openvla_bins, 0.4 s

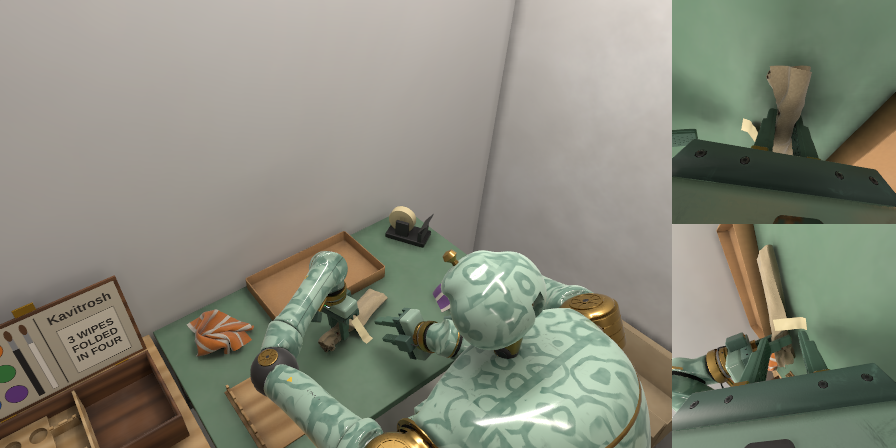R 117 253 1287, -63 4 78, 40 87 28, 40. L 10 270 1344, 14 81 57, -74 -30 60, 21. Base. Camera 1087, -4 -77 -64

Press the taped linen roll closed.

128 128 128 128 128 128 93 129 124 123 108 143 112 42 128 128 128
